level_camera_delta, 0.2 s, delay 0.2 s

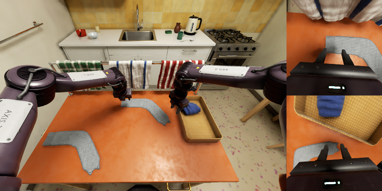R 198 561 420, 0 100 0, 46 0 -89, 40. L -129 584 531, 0 93 37, 100 0 -1, 50. Base. Head 0 46. Camera 1508, 0 72 69, 100 0 0

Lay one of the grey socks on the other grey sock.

R439548496501482500496 L500500500 B500500500
